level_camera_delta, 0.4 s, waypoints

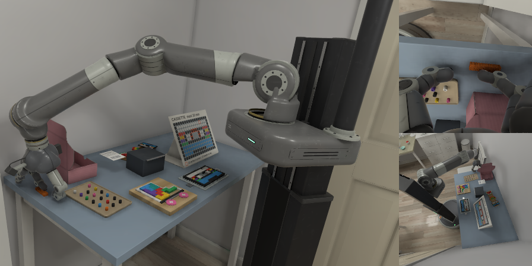R -422 513 829, 9 98 18, -85 -1 52, 42, tips 0 -33 158, 30 125 157, 0 32 160, -30 124 157. Base. Camera 527, 4 29 96, 99 -13 0

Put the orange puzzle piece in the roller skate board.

R506503491500501499501t500501501i500501500m500499502r500500500 B500500500
